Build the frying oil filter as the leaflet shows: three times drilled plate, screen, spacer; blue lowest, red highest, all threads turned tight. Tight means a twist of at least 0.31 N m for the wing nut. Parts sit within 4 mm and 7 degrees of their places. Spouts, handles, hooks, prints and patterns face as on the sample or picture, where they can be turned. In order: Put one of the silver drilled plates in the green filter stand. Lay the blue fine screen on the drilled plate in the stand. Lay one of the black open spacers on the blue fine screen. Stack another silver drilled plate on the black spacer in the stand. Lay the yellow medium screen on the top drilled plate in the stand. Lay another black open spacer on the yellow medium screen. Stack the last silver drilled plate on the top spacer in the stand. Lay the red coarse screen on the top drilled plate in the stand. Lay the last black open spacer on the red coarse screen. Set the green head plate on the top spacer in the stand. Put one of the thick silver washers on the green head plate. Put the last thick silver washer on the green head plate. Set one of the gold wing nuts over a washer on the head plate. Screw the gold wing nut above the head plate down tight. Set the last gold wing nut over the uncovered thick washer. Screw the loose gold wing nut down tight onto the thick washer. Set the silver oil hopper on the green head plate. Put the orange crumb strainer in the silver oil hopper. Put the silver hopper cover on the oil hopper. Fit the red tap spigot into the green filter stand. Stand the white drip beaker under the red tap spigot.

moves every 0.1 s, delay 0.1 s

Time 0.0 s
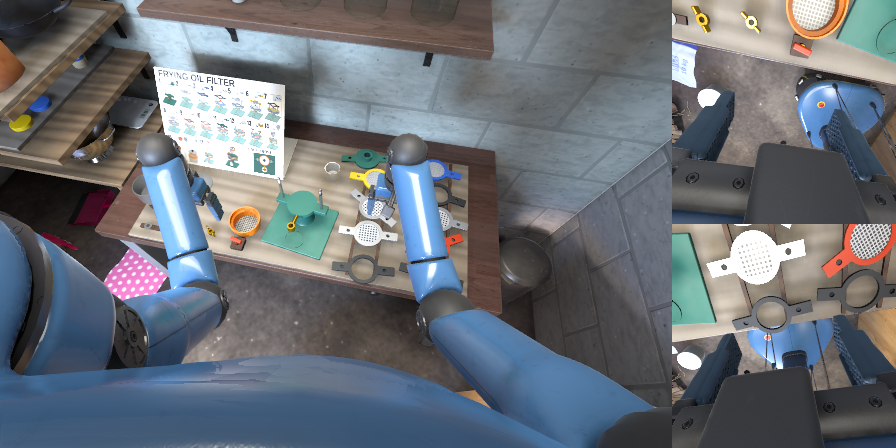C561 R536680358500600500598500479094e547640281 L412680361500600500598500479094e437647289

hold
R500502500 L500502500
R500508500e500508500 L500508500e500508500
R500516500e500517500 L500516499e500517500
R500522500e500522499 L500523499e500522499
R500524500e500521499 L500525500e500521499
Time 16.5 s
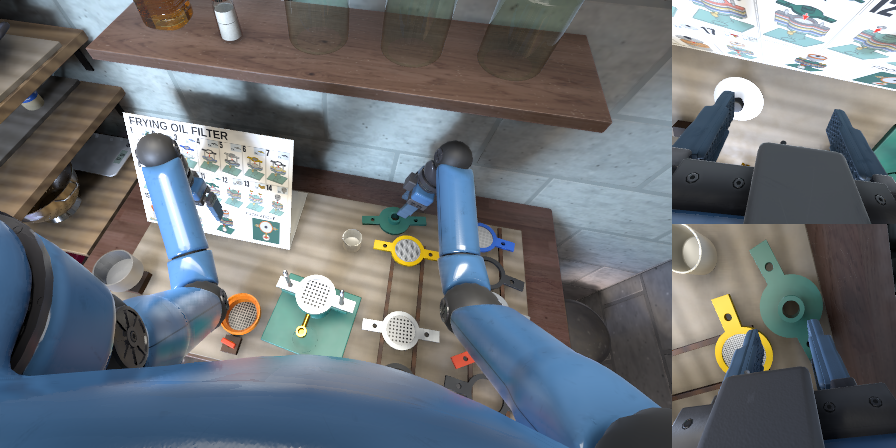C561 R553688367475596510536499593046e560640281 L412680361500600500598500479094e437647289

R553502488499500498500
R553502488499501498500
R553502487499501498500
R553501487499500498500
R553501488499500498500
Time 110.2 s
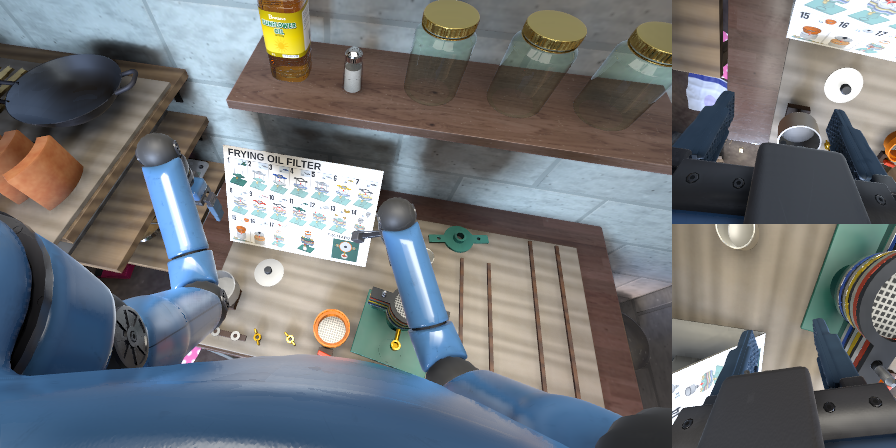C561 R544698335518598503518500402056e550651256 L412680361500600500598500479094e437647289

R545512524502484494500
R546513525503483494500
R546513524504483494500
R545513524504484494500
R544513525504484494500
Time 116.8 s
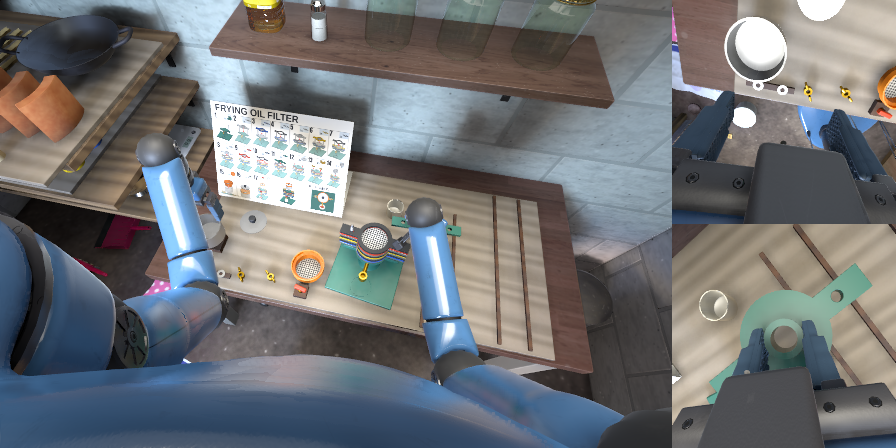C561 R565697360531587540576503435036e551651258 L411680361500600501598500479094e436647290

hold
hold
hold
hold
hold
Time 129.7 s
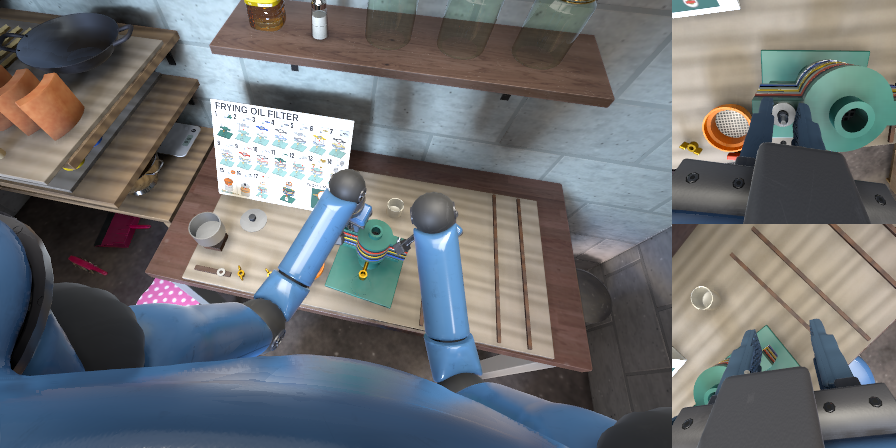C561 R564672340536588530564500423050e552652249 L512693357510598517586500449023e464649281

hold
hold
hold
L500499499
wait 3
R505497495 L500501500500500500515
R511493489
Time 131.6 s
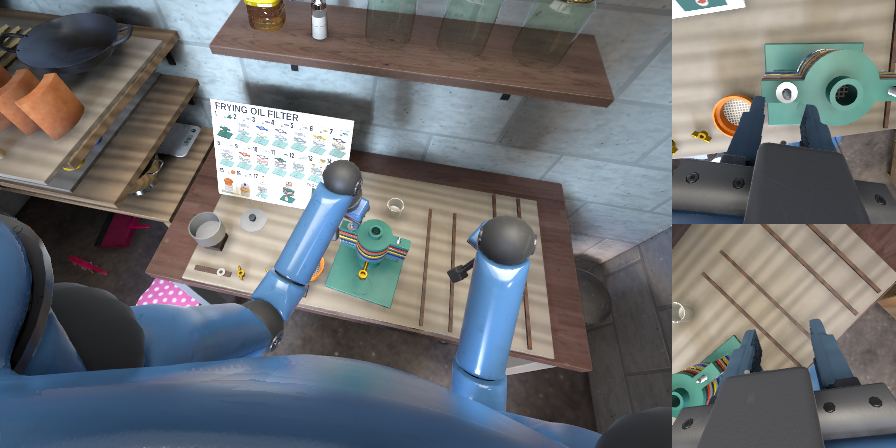C561 R585660320536588530564500423050e554654237 L506682354510598515583500445038e461650279

L449508491497508502500
L447515492498508502500
L448519493498507502500
L450519493498507502500
L450520493498507502500
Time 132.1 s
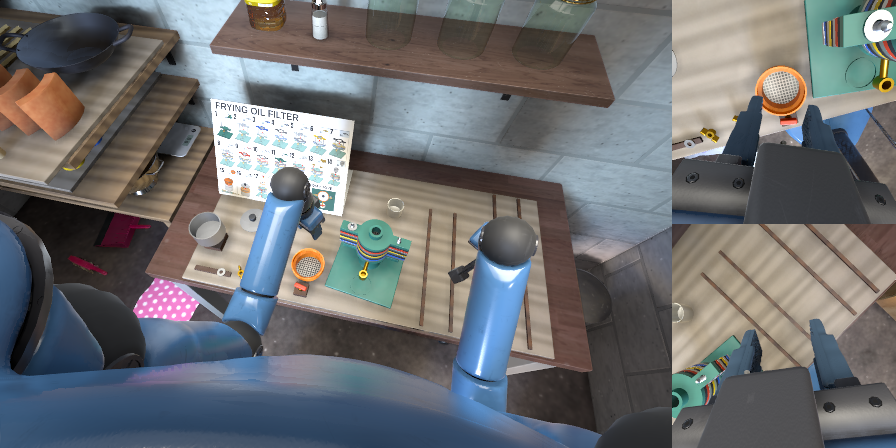C561 R585660320536588530564500423050e554654237 L478690350509599510574499433042e452653270

L450520493498507502500
L449520493498507503500
L449520493499507503500
L449521493499506503500
L449521493499506503500
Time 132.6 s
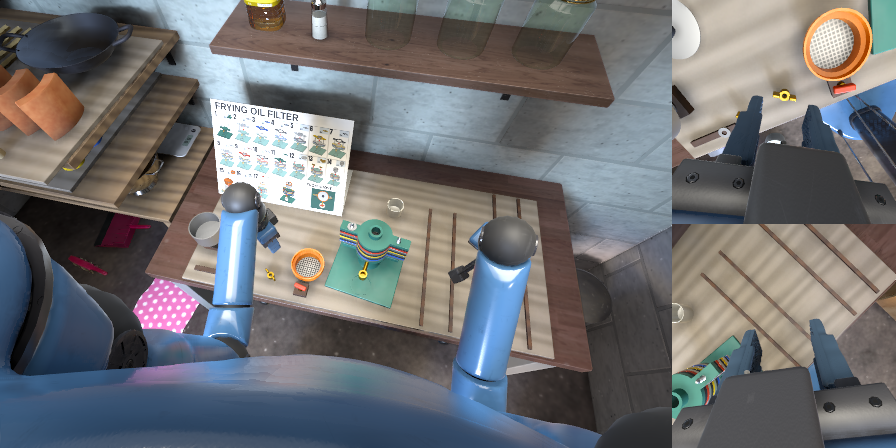C561 R585660320536588530564500423050e554654237 L449701346507600505565500424042e448653264

L449521493498507503500
L450521494498507503500
L450522494499507503500
L451524495499507503500
L457526495499507503500
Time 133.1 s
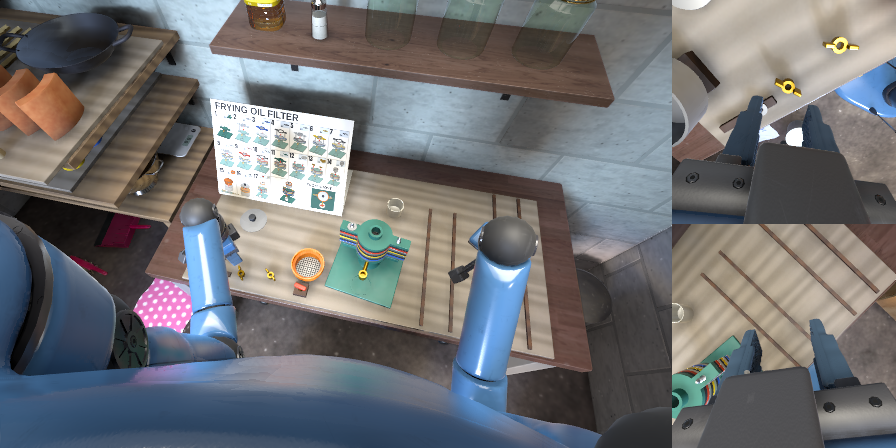C561 R585660320536588530564500423050e554654237 L421714343503600502554500416042e445653266

L465527496499507503500
L478524498499505503500
L490519499499503502500
L497510500500502501500
hold
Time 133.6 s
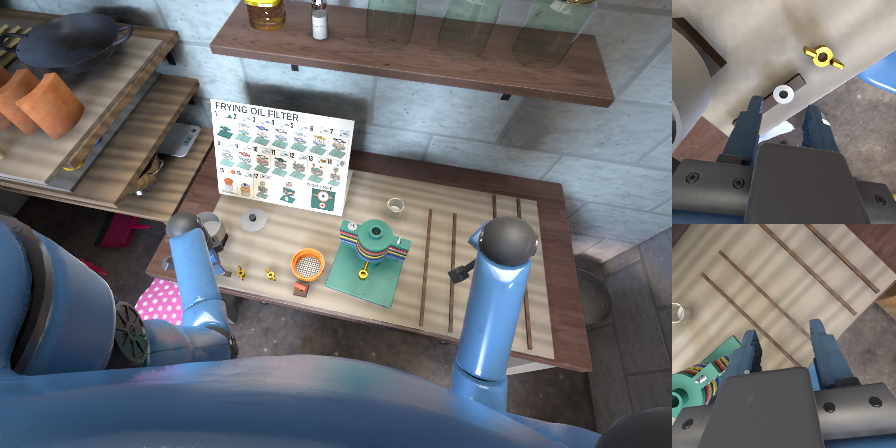C561 R585660319536588530564500423050e554654237 L411725342501600500546500411042e442652270

hold
hold
L499510499
L498520498
L498521498
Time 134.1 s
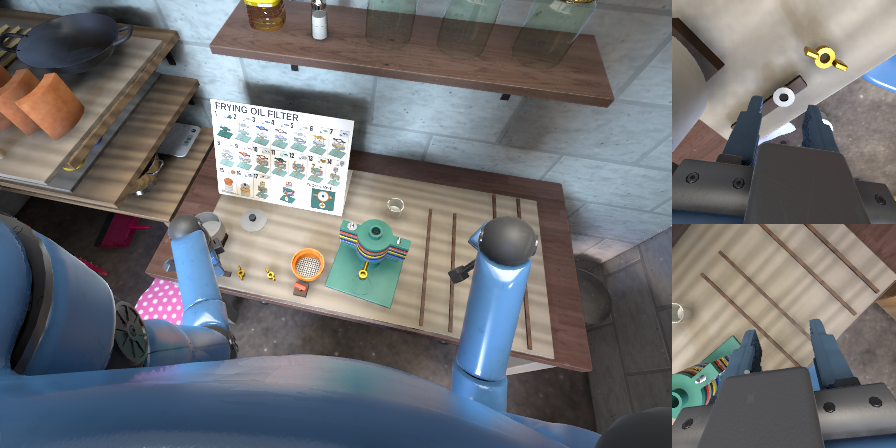C561 R585660320536588530564500423050e554654237 L410729342500600500546500411042e442652270

L499519499
L500515500
L500510500500500501460
L500505500500500501460
L500502500500500500460
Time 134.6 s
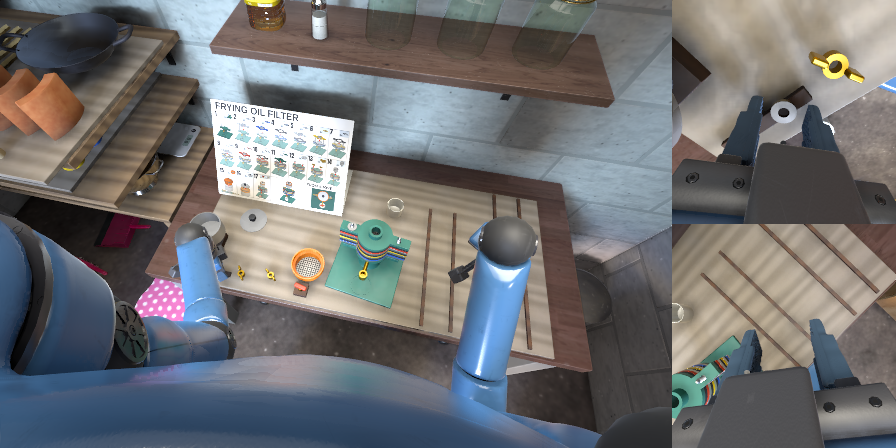C561 R585660320536588530564500423050e554654237 L410737341500600500546500411042e441652272

hold
hold
hold
hold
L500500499500500500471
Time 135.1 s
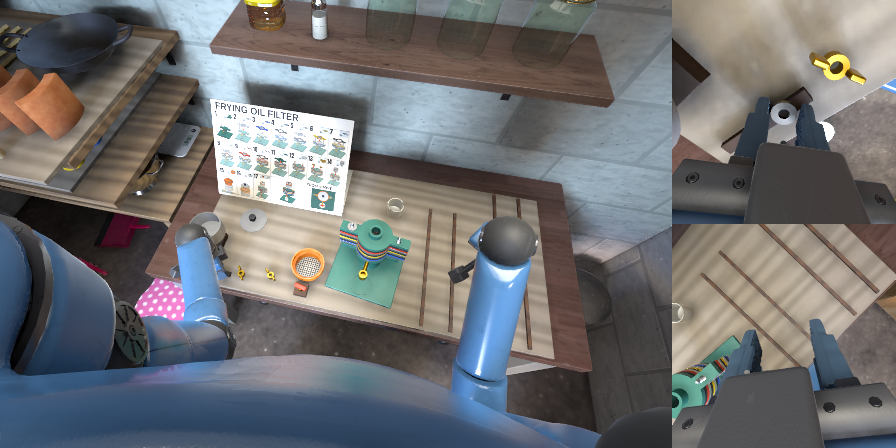C561 R585660320536588530564500423050e554654237 L410737341500600500546500411025e441652272

L500499499
L501492500
L502483501
L510475500
L520470501500501500500
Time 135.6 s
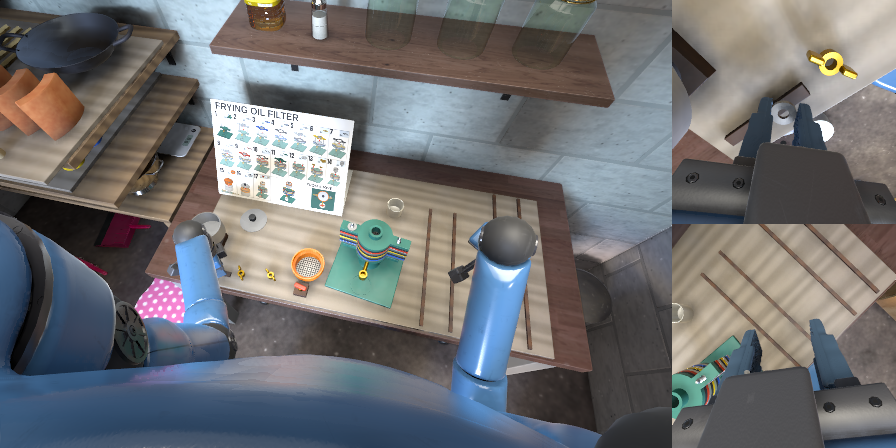C561 R585660319536588530564500423050e554654237 L412730341500600500546500411025e443653269

L532469502
L542469503500502499500
L547472503
L549474503500501499500
L550475504500502499500
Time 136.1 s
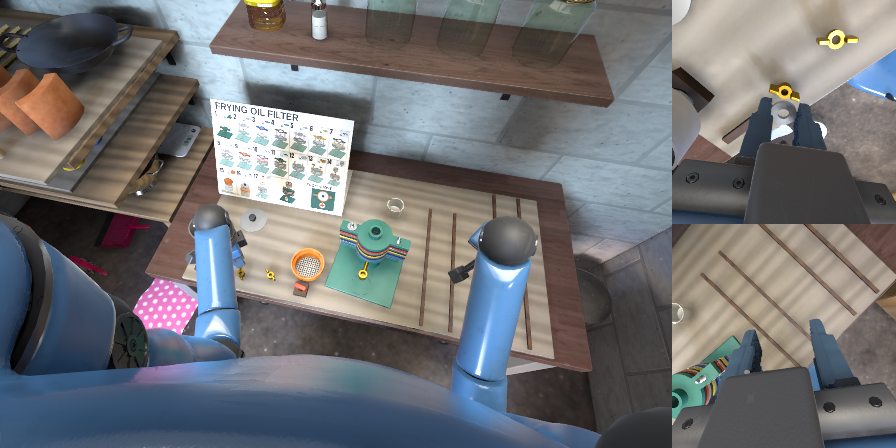C561 R585660320536588530564500423050e554654237 L434714343500600501544501410025e447653263

L550476504
L550477504500501499500
L550476504500502499500
L551476504
L551476504500501499500
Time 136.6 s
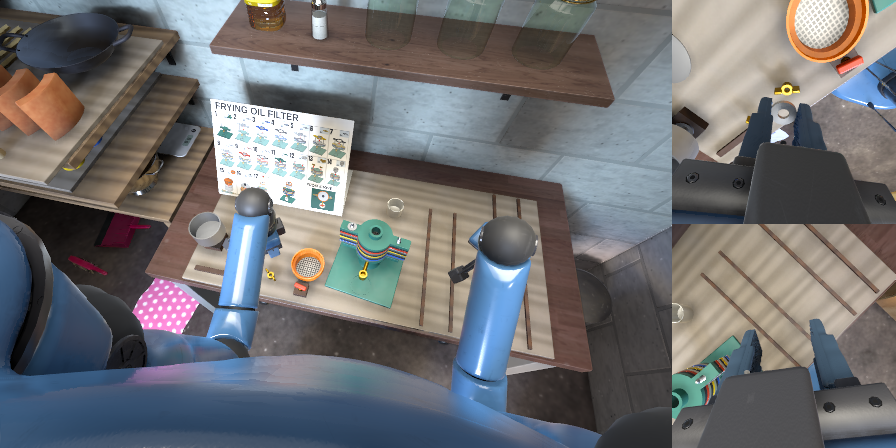C561 R585660320536588530564500423050e554654237 L462700344500600501541501409025e450653266

L551476504500501499500
L551477504500502499500
L551478504501502498500
L552479504
L553483504500501499500
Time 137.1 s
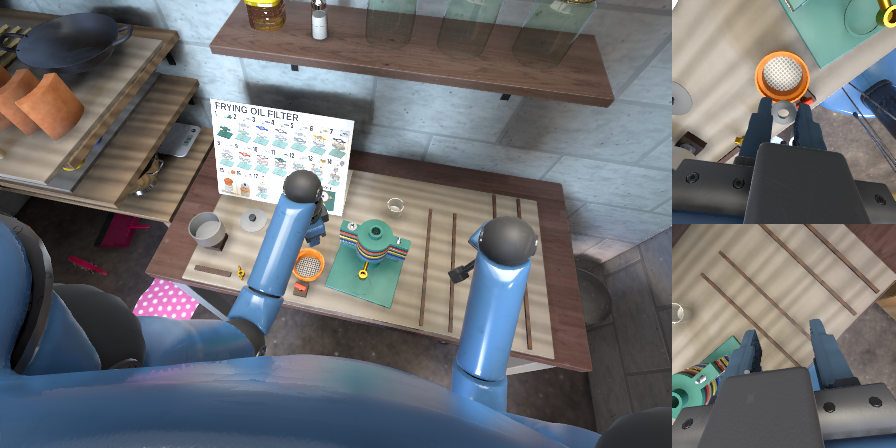C561 R585660320536588530564500423050e554654237 L490688346501600503539502408025e457651275

L554487502500502500500
L555492501500502500500
L555496500499502500500
L555498499
L554500498499501500500
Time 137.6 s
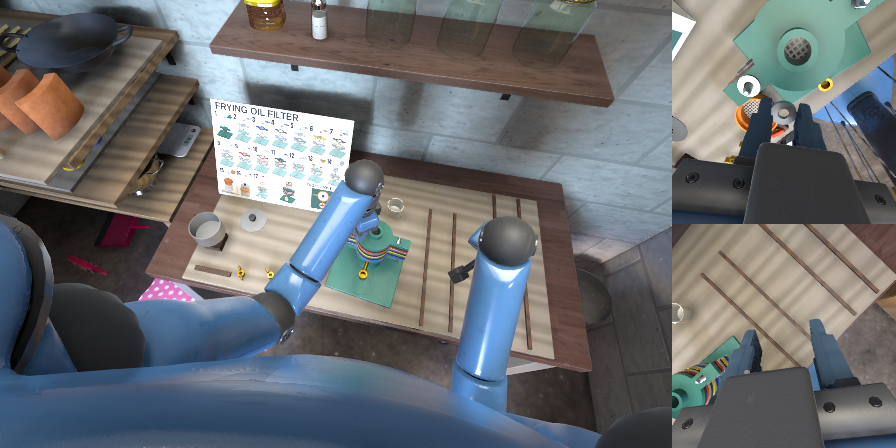C561 R585660320536588530564500423050e554654237 L520684346500600502536501407025e471646285

L550503498499502500500
L545505499499502500500
L533506499
L521505499
L510503499
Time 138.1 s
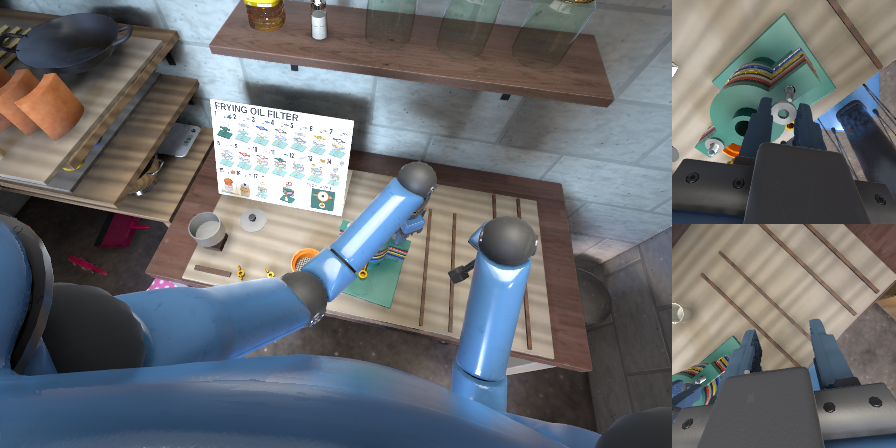C561 R585660319536588530564500423050e554654237 L542687344500600500534500406025e484639290

R499499500 L502500500
hold
hold
L500502500
L500504501
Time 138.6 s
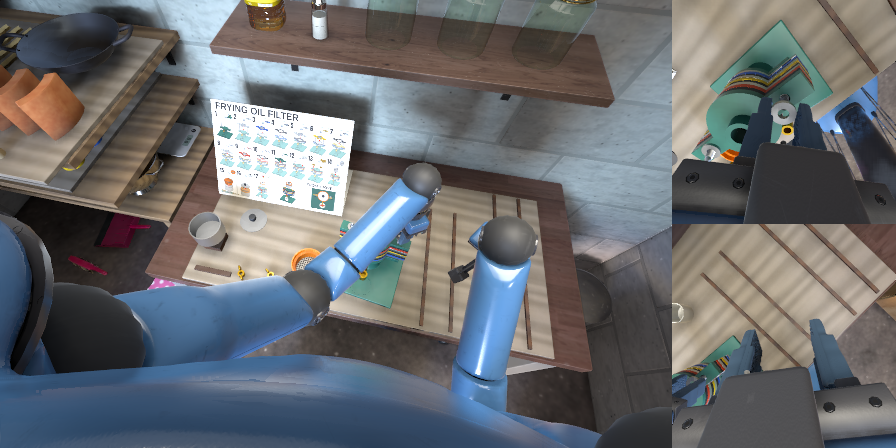C561 R585660320536588530564500423050e554654237 L543687345500600500534500406025e485639290

L500505501
L500506500
L500506499
L500507500
L500508500
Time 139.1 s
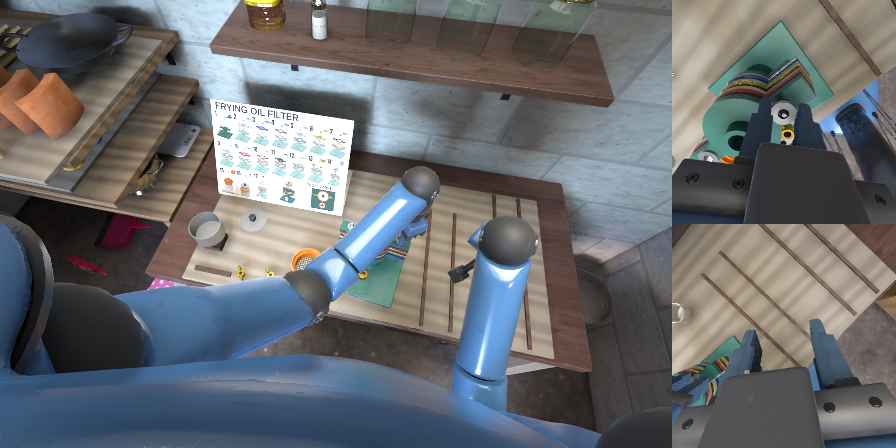C561 R585660320536588530564500423050e554654237 L543690345500600500534500406025e485639291

L500510500
L500506501
L500503500
hold
hold
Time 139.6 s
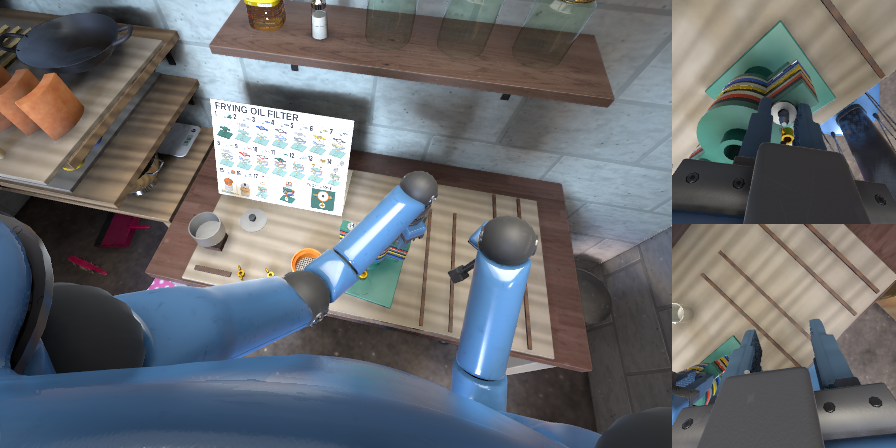C561 R585660320536588530564500423050e554654237 L543693345500600500534500406025e484639290

hold
L500501501500501500513
hold
hold
hold
hold
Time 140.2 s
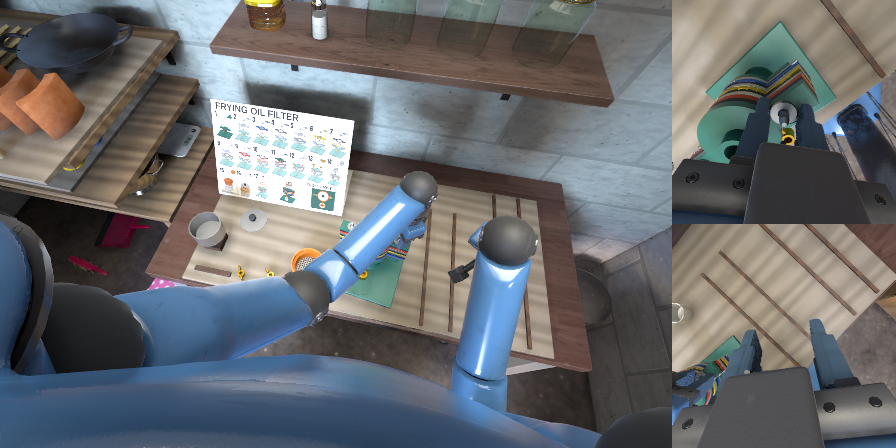C561 R585660320536588530564500423050e554654237 L543693345500600500533500406038e484639290

L500498500
L500491499
L500482499
L499476499
L494474499500500500525
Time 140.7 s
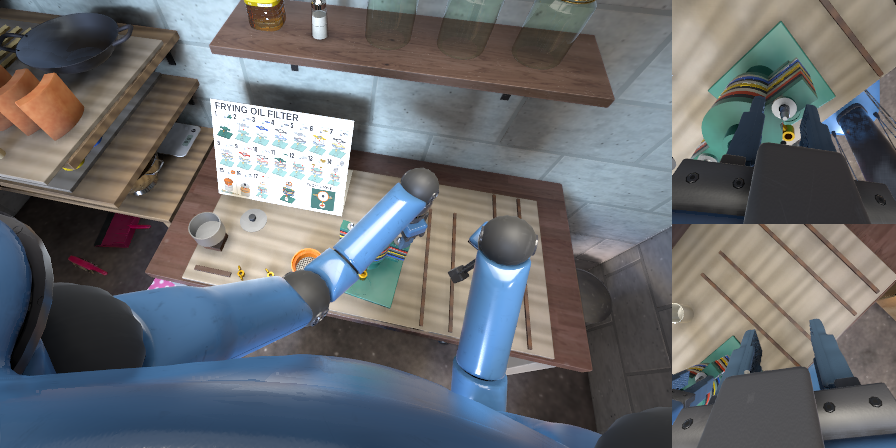C561 R585660320536588530564500423050e554654237 L543688345500600500533500406038e485639291

L479481498
L462490497
L452500496500501500500
L449508495
L449513495500501500500
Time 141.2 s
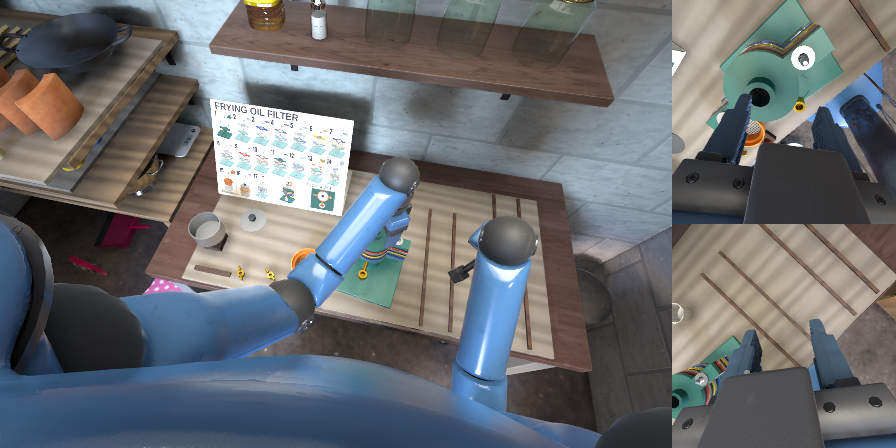C561 R585660320536588530564500423050e554654237 L525682344501600500532500405063e472646284

L450514495
L451515496
L451516497
L450516497500501501500
L450516497
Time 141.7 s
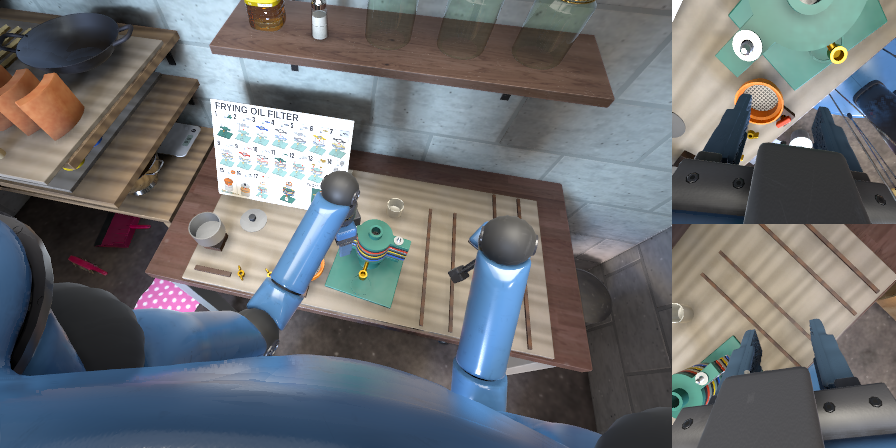C561 R585660320536588530564500423050e554654237 L497690342501600500531500405063e457652273

L451517498
L451517498
L451517498500501501500
L451518498
L451518498
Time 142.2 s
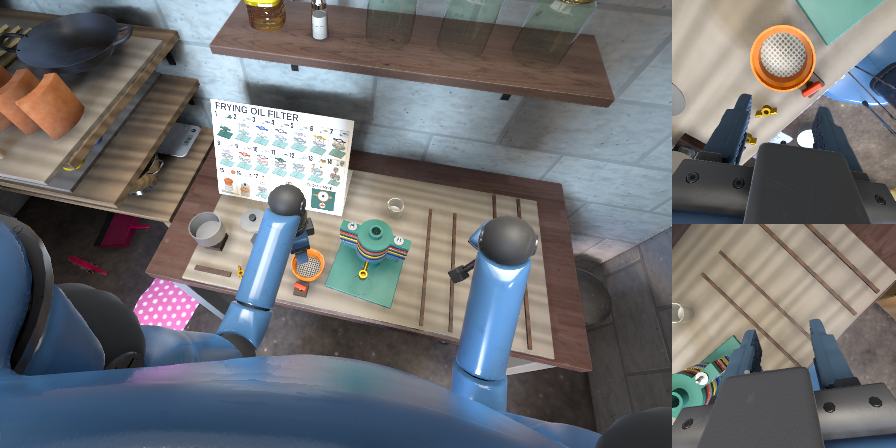C561 R585660320536588530564500423050e554654237 L470700341501600500530500405063e450653264

L451518498
L451518497500501501500
L452518498
L452520498
L454522499500501501500
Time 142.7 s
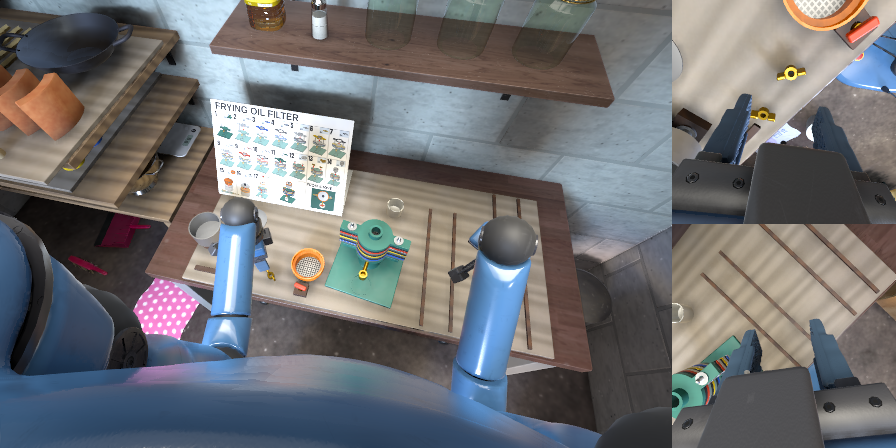C561 R585660320536588530564500423050e554654237 L443710340500600500529500404063e448654261

L460524499
L468525499
L481523500
L492517501
L498509501
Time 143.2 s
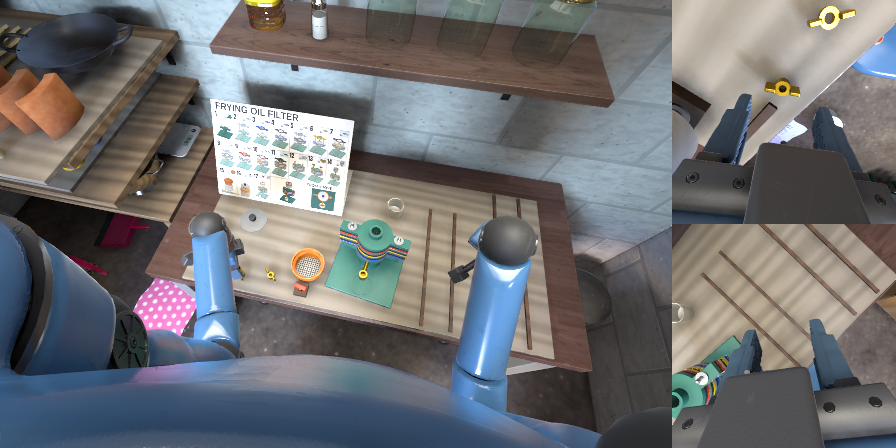C561 R585660320536588530564500423050e554654237 L426723340500600500528500404063e446653264

L500502500500501500500
L500500500
hold
L500501500
L501509500
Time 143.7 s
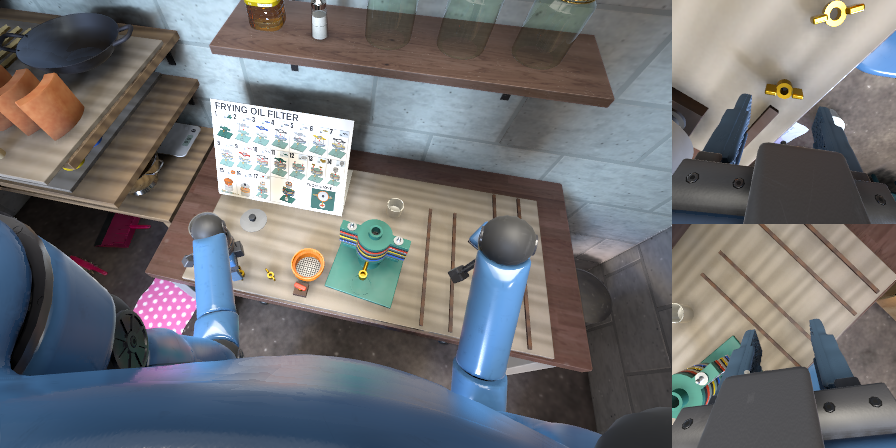C561 R585660320536588530564500423050e554654237 L425725340500600500527500404063e446653264

L501519500500501500500
L501521500
L501519500
L500515500
L500510500500500500460
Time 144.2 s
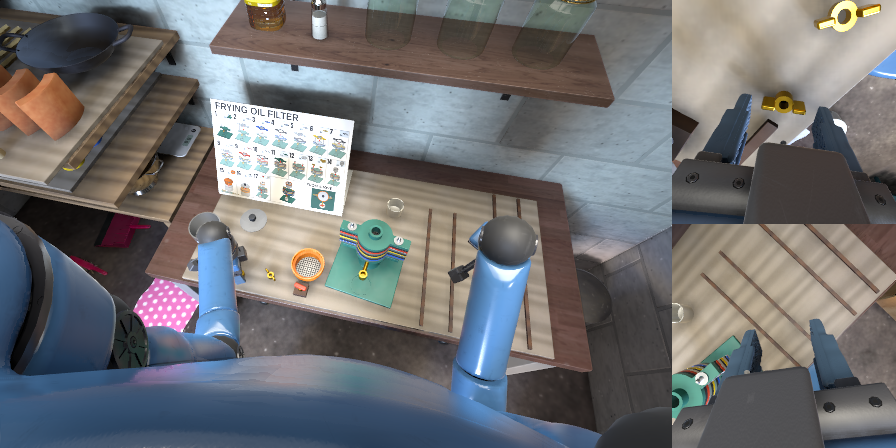C561 R585660320536588530564500423050e554654237 L426734340500600500526500404063e445653266

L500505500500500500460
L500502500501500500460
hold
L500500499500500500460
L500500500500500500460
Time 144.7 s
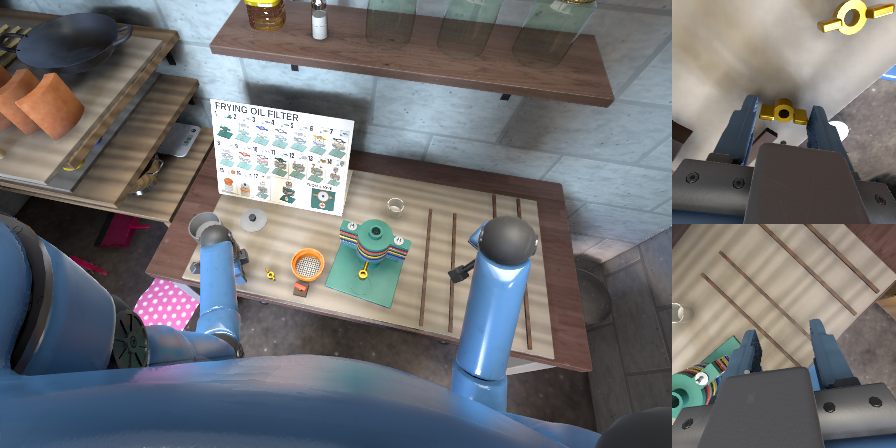C561 R585660320536588530564500423050e554654237 L426737340500600500526500404045e445653266

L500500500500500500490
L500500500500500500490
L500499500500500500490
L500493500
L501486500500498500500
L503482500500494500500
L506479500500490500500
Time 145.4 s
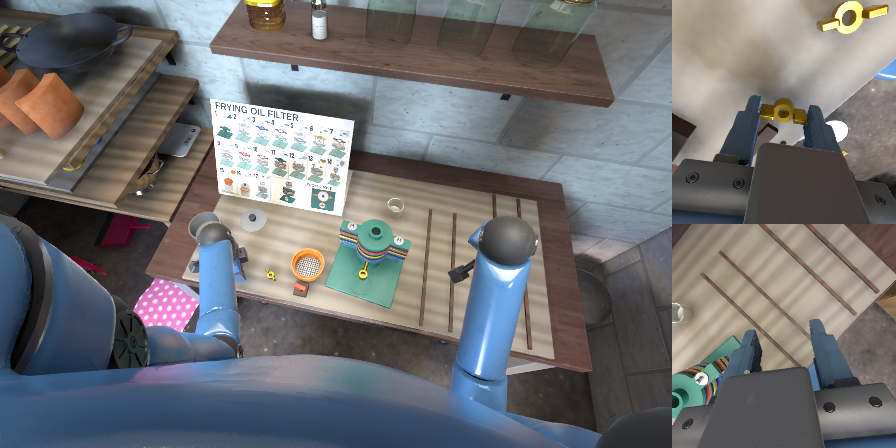C561 R585660320536588530564500423050e554654237 L426733340500600500529500404045e446653265

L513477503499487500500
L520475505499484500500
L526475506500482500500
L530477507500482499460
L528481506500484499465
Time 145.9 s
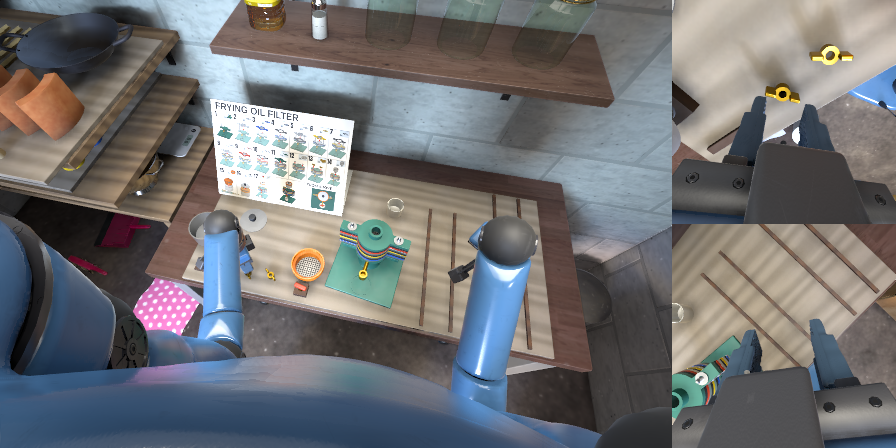C561 R585660320536588530564500423050e554654237 L436719342500600500555500416035e447653263

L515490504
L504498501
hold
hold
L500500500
